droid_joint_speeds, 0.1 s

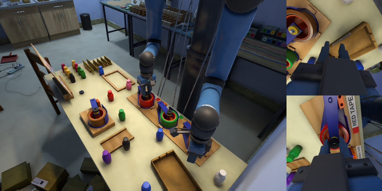R joints -42 -23 128 0 -106 142, 236 -76 81, 0 0 -100, -98 18 0, 29. L joints 26 -8 119 0 -110 94, 346 345 91, 0 0 -100, 87 50 0, 29. Torso joints 748. Base. Camera 701 482 694, -47 -59 -66, -78 62 0

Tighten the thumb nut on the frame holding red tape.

[0.01, 0.00, 0.00, 0.00, 0.00, 1.61, 0.59, 0.00, 0.00, 0.00, 0.00, 0.00, 0.00, 0.69, 0.000, 0.000, 0.000, 0.00]
